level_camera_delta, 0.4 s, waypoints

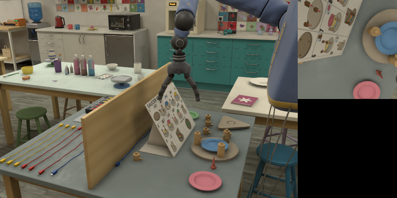R 136 483 1384, 1 100 0, 99 -1 -10, 152, tips 0 -92 177, 15 91 178, -15 90 178. Base. Camera 786, -1 34 94, 100 2 0

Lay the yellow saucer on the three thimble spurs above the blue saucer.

R384428551500461501500t500500500i500500499m500500500 B500500500
